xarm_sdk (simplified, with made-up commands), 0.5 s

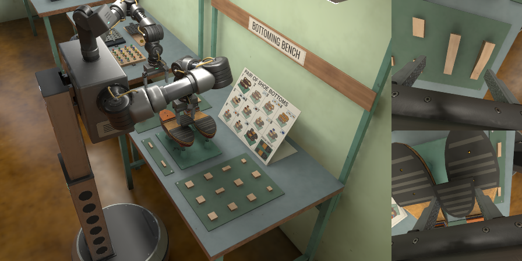R 410 -64 188, 1 0 -100, -100 -5 -1, 65. L 401 268 191, 0 0 -100, -100 -5 0, 108. Base. Camera -173 -1308 1315, 34 67 -66, 89 -46 0
right.set_servo_cartesian([410.2, -64.3, 188.0, -179.7, 0.0, -87.4])
right.set_gripper_position(503)
left.set_servo_cartesian([401.1, 268.4, 190.7, 180.0, 0.1, -87.4])
left.set_gripper_position(834)
base.move(0.0, 0.0, 0.0)

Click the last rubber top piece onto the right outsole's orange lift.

right.set_servo_cartesian([370.5, 47.2, 173.2, -179.6, 0.3, -87.3])
right.set_gripper_position(466)
left.set_servo_cartesian([401.1, 268.3, 190.8, 180.0, 0.1, -87.4])
